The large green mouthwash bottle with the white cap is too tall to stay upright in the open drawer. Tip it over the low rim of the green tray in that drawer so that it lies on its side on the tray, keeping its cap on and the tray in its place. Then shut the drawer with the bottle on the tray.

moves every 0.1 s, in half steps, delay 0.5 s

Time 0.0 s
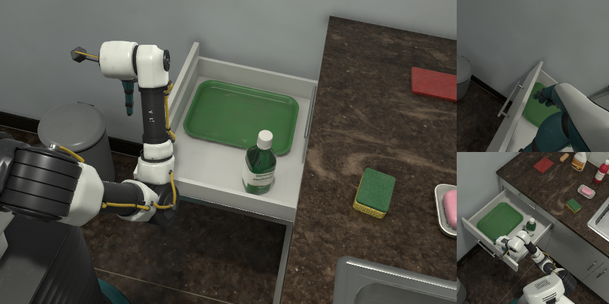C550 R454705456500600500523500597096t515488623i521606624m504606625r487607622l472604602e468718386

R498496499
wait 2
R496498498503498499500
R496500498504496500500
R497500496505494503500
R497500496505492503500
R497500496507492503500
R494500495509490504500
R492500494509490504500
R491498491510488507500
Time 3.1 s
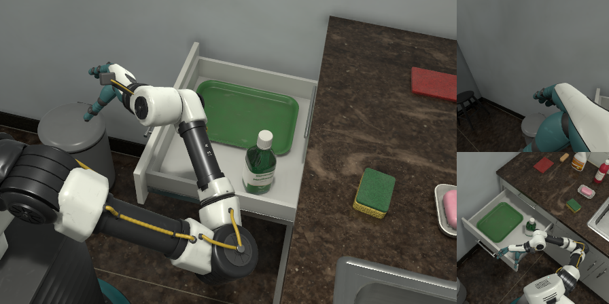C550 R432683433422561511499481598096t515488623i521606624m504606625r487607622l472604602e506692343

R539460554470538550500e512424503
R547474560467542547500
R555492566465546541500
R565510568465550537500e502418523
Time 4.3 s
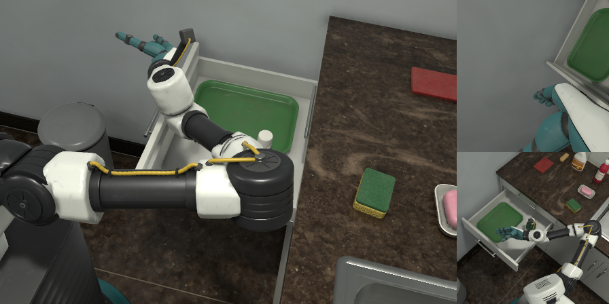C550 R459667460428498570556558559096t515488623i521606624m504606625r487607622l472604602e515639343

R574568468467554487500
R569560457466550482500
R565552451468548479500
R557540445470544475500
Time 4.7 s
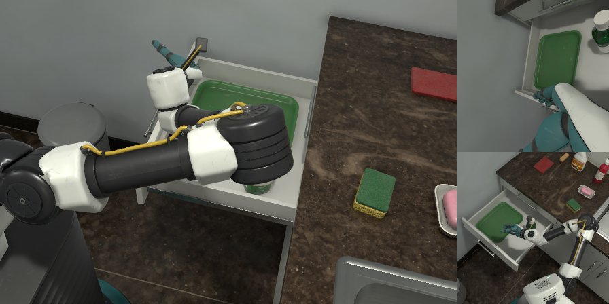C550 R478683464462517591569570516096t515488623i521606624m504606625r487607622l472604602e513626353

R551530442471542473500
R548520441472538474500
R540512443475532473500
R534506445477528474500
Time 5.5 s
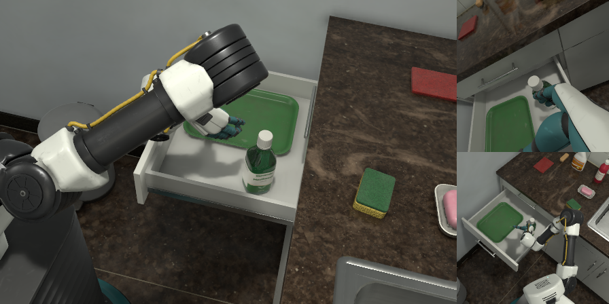C550 R507705446531554578572540444096t515488623i521606624m504606625r487607622l472604602e501612377

R510490469488514483500
R507490475490510484500
R505490480493508488500
R500490485493506490500
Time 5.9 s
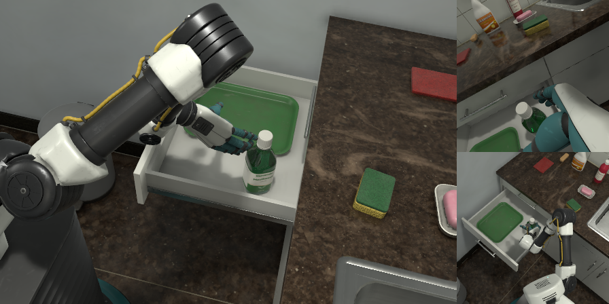C550 R514705435553556563567518428096t515488623i521606624m504606625r487607622l472604602e496610386

R500492491496504494500
hold
hold
hold
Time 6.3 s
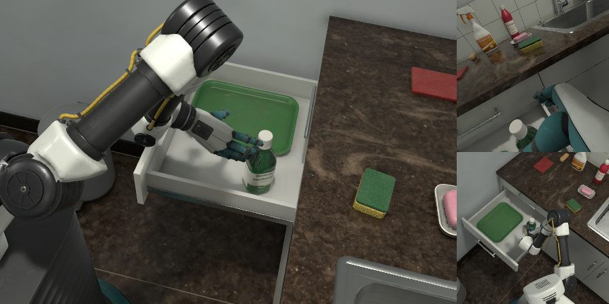C550 R517703429564554554562504422096t515488623i521606624m504606625r487607622l472604602e492610391

hold
R496496498
R495492497
hold
hold
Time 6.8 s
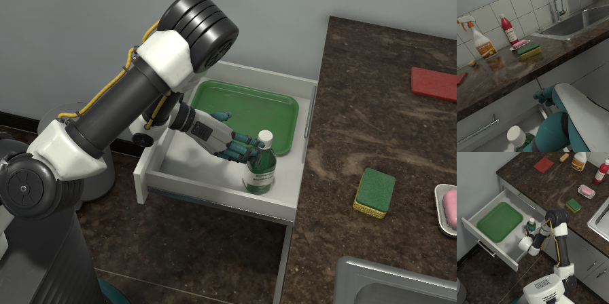C550 R518703428568553551560500420096t515488623i521606624m504606625r487607622l472604602e490610393

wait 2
R498494495
R496490485497498501500
R491484476494496504500
R489482471496494505500
R488484474496494505500
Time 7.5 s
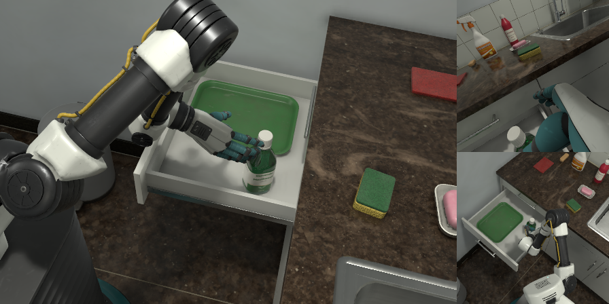C550 R517702427568553551560500420096t515488623i521606624m504606625r487607622l472604602e490609393

R490490484
hold
hold
R497496501
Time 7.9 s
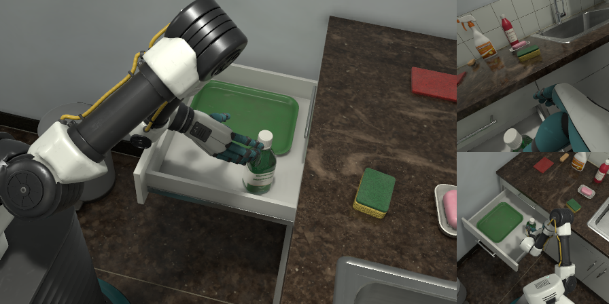C550 R516701424566556551562499421096t515488623i521606624m504606625r487607622l472604602e493609389

hold
R498496499502500501500
R500496500508502502500
R502494501515504505500
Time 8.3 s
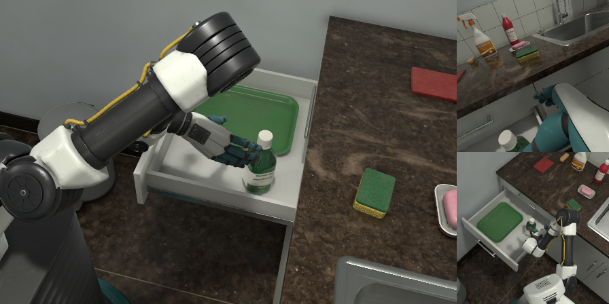C550 R515699422564558552563499423096t515488623i521606624m504606625r487607622l472604602e498611382

R505494504524508509500
R506494505532510513500
R506494505536510512500
R506494505538510513500
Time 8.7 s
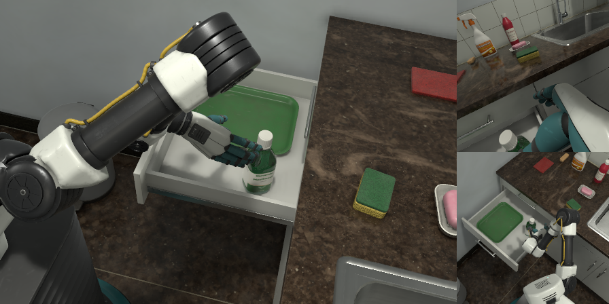C550 R515699422563557552563500423096t515488623i521606624m504606625r487607622l472604602e498611382

R506494507538512513500
R506494507538512513500
R503492508536510512500
R504494506535510514500
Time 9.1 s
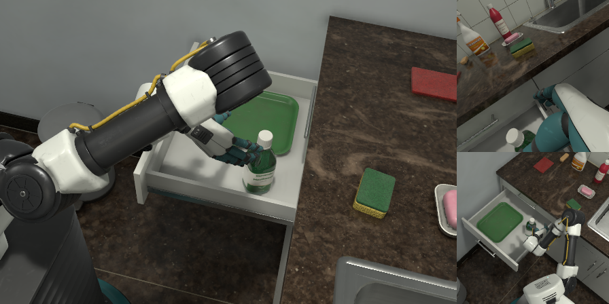C550 R517699423563552558558519421096t515488623i521606624m504606625r487607622l472604602e503613375

R504494506537512515500
R504494506538512513500
R502492505536512512500
R502494505536512512500
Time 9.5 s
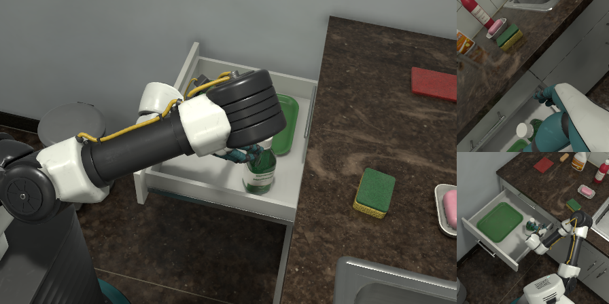C550 R519698425564541565549544425096t515488623i521606624m504606625r487607622l472604602e509620364

R501494507536510512500
R501494507535510514500
R500494504537512515500
R500494504538512513500
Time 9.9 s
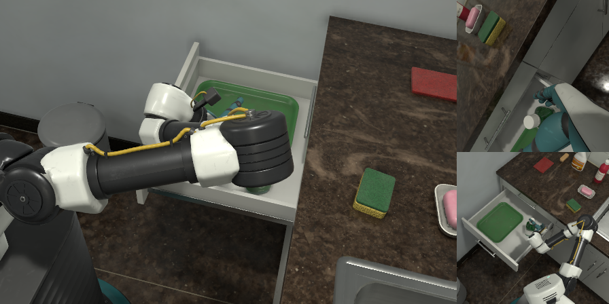C550 R520697426566530569537567436096t515488623i521606624m504606625r487607622l472604602e513629354

R499494506536512512500
R497494505535512514500
R497494505535512514500
R497494505538512513500
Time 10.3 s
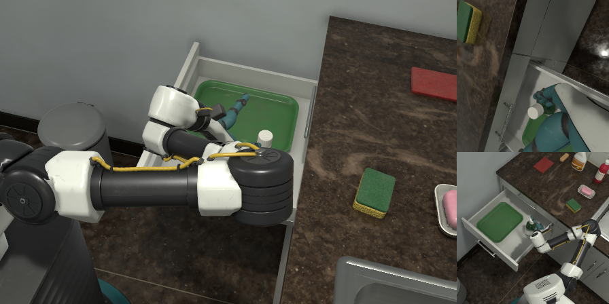C550 R521695428569519570525584452096t515488623i521606624m504606625r487607622l472604602e516640345

R497494505538512513500
R497494505535512514500
R497494505535512514500
R496494505536512512500
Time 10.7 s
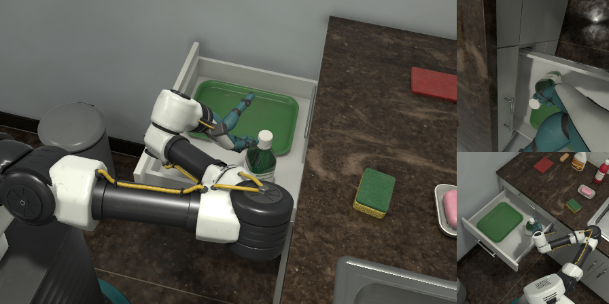C550 R522695429573509567513596473096t515488623i521606624m504606625r487607622l472604602e516652338

R496494505538512513500
R496494505537510515500
R496496505535510514500e454604490
R493494506536512512500e463578494
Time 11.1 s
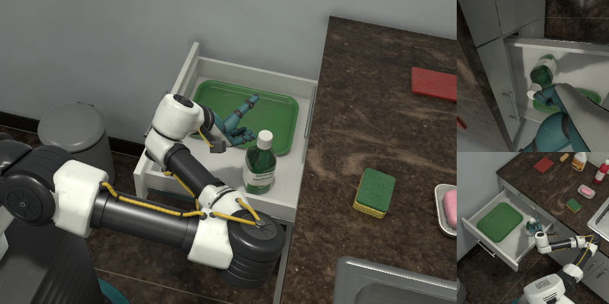C550 R522693429579500562501600498096t515488623i521606624m504606625r487607622l472604602e514666333

R493500506535514514500e480544495
R495494506535512514500e493510492
R496496505535512514500e485520491
R494496504535512514500e469546495
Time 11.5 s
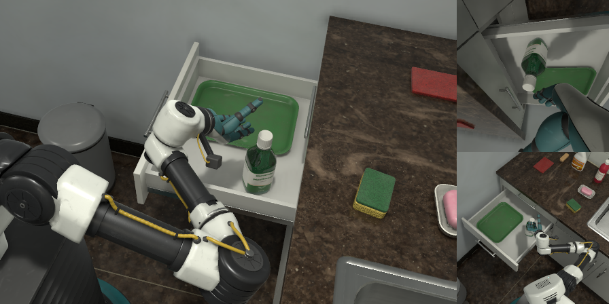C550 R522692430584494554492597524096t515488623i521606624m504606625r487607622l472604602e509680329

R494496504535512514500
R494494504535512514500
R494496504535512514500
R494496504535512514500
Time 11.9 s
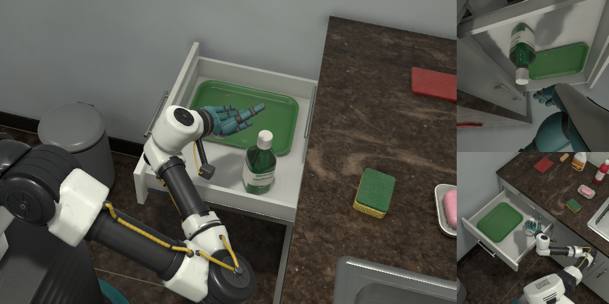C550 R522692430589490544486587548096t515488623i521606624m504606625r487607622l472604602e504691328

R491496505535512514500
R491496505535512514500
R494496504535514514500
R495496502535514514500
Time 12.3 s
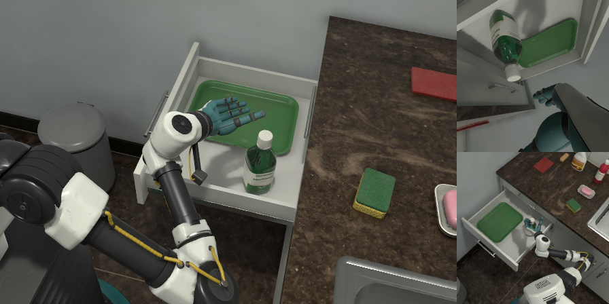C550 R522692430594490534482570569096t515488623i521606624m504606625r487607622l472604602e497700328

R495496502535512514500
R493496501535512514500
R492494503535514514500
R494494504535514514500
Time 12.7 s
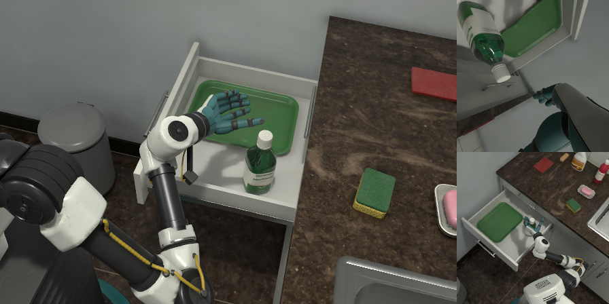C550 R522692430597493523483549585096t515488623i521606624m504606625r487607622l472604602e487712330

R495496502524508509500
hold
R496498498502500501500
R498496499
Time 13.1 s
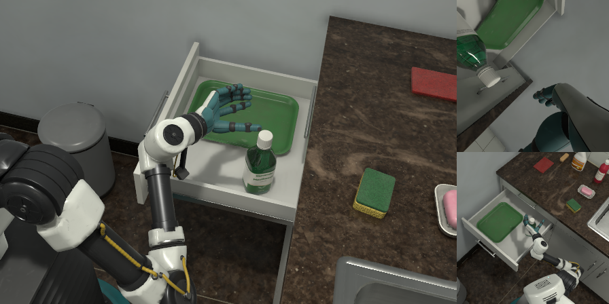C550 R521692430599499513487525596096t515488623i521606624m504606625r487607622l472604602e479719333

hold
hold
R496496500513506506500
R494496499525512512500
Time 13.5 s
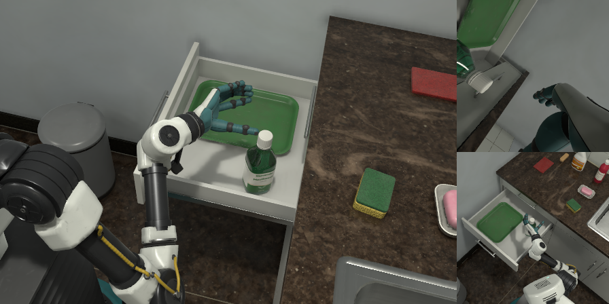C550 R521692431600504508491510599096t515488623i521606624m504606625r487607622l472604602e474723335

R493498501534514516500
R493496501535512514500
R496496500535512514500
R496496498535514514500
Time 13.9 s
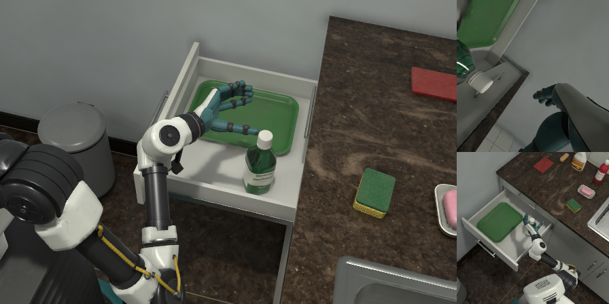C550 R521692430600504508492510599096t515488623i521606624m504606625r487607622l472604602e474723335

R496496498535514514500
R496496498535514514500
R496496498535512514500
R495496497535512514500
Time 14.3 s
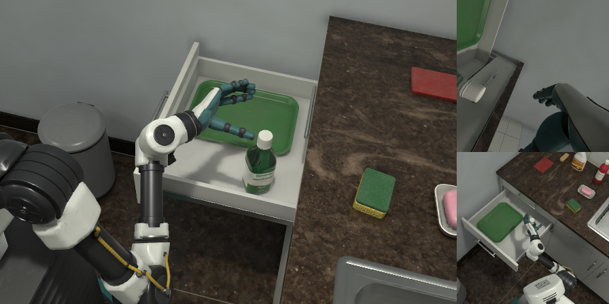C550 R520692430599514501501486599096t515488623i521606624m504606625r487607622l472604602e468727339

R495498497535514514500
R496498498535514514500
R497498496535512514500
R497498496535512514500
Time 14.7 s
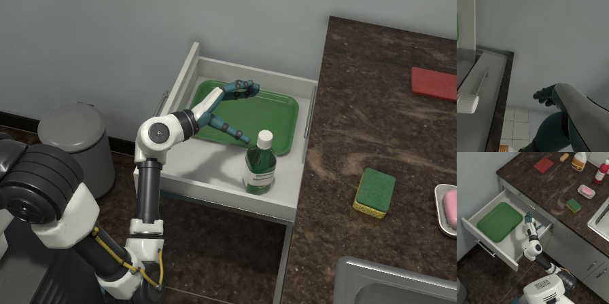C550 R520692430597524496513463592096t515488623i521606624m504606625r487607622l472604602e464729343

R498498495535514514500
R497498496536514512500
R497500496536514512500
R497500496536512512500
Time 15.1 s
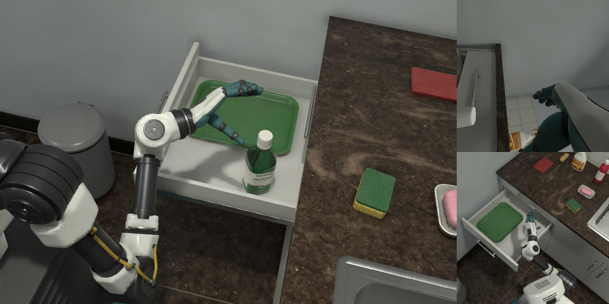C550 R519693430593535495526443578096t515488623i521606624m504606625r487607622l472604602e460731347

R498498495536512512500
R498498495536512512500
R495500496535514514500
R495502496535514514500
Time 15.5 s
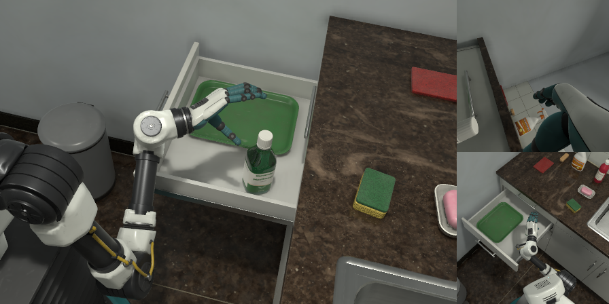C550 R519694429589545497538429559096t515488623i521606624m504606625r487607622l472604602e457731350

R495500496536514512500
R498500495536514512500
R498502495536514512500
R498502495534512512500
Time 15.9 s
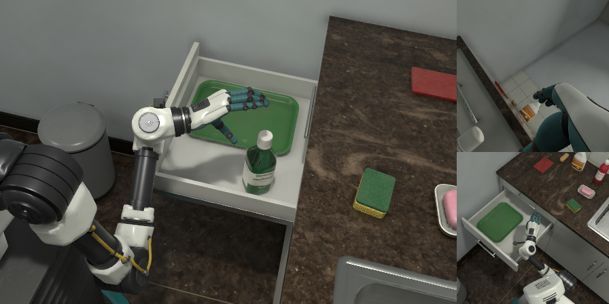C550 R519695429584554502549421535096t515488623i521606624m504606625r487607622l472604602e456732353

R496502494534512512500
R496502494536514512500
R496502494536514512500
R495502496536514512500
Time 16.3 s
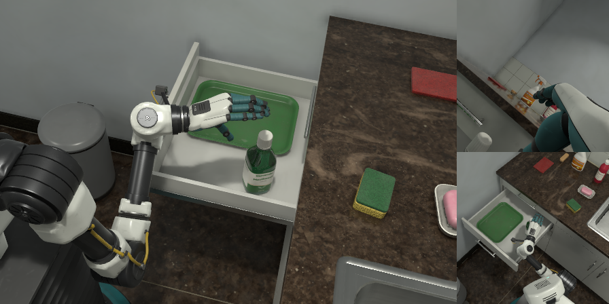C550 R519696428579560509559420509096t515488623i521606624m504606625r487607622l472604602e453732357

R495502496536514512500
R496504494534514512500
R496504494534514512500
R496504494536514512500
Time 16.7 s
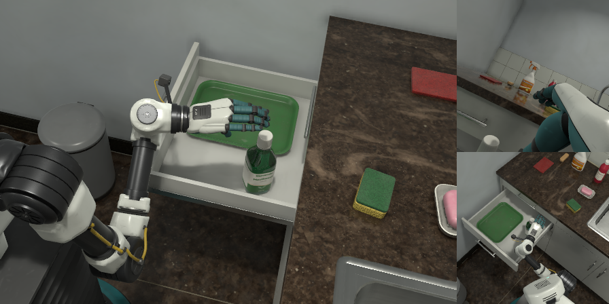C550 R518697428575563517566426484096t515488623i521606624m504606625r487607622l472604602e452732360

R495502496536514512500
R495504496537514511500
R495504496537514511500
R495504496536514512500
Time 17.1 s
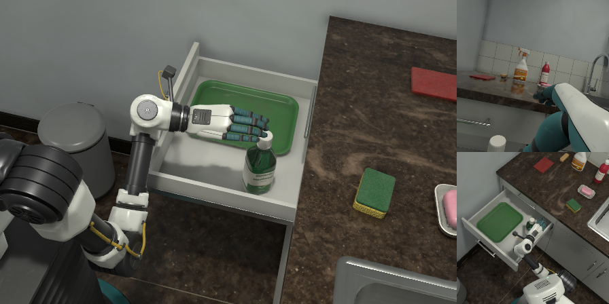C550 R518699427572564526569439460096t515488623i521606624m504606625r487607622l472604602e451732363

R495504496534514512500
R495504496534514512500
R495504496534516512500
R495504496534514512500
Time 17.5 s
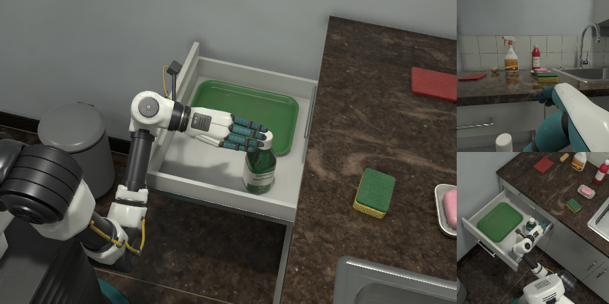C550 R517700427570562536568458440096t515488623i521606624m504606625r487607622l472604602e450732365

R495504496529512509500
R495502496523510508500
R496498498514506504500
hold
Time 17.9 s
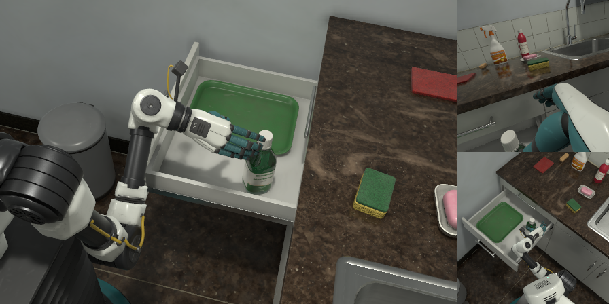C550 R517702427569557544564480426096t515488623i521606624m504606625r487607622l472604602e450731366

hold
hold
R498500499
R498514499e505516498
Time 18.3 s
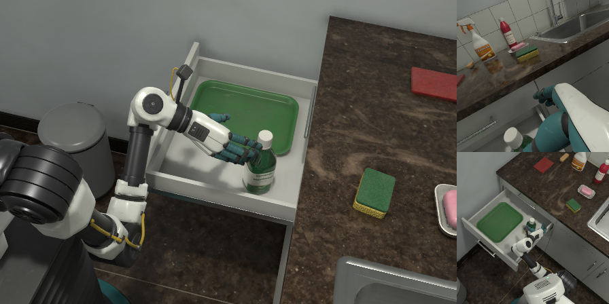C550 R516703426569553549558499419096t515488623i521606624m504606625r487607622l472604602e450731368

R498532499499500502500e506536501
R498548499497500501500e507550499
R498554499e504554495
R498548499e505552498
R496542498e508552502
R498538499e511552505
